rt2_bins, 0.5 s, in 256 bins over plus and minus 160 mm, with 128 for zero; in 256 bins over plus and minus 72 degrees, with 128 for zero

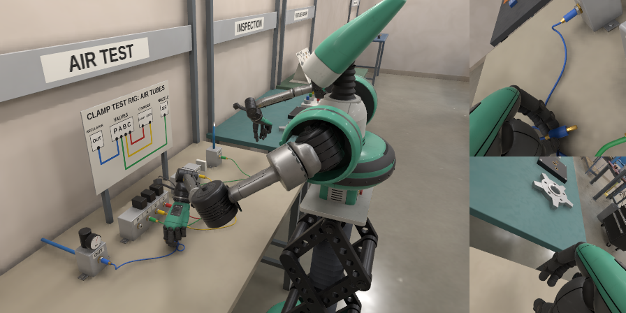R 442 -501 121, 1 -1 -100, -26 -97 1, 24, tips 15 27 124, 24 67 126, 7 66 125, -10 41 66, -22 39 59. L 456 245 18, 0 -1 -100, 18 -98 1, 7, tips 14 -35 125, 24 -58 126, 6 -56 125, -10 -41 58, -22 -41 52. Base. Camera -124 1016 798, 38 -82 -44, -90 -43 1

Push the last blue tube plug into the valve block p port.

0 128 128 128 128 128 128 190 128 128 128 128 128 128 128 128 128 128 128 128 128 128 128 128 128 128 128 128 128 183 128 136 128 128 124 127 128 124 128 128 128 130 129 129 132 128 128 128
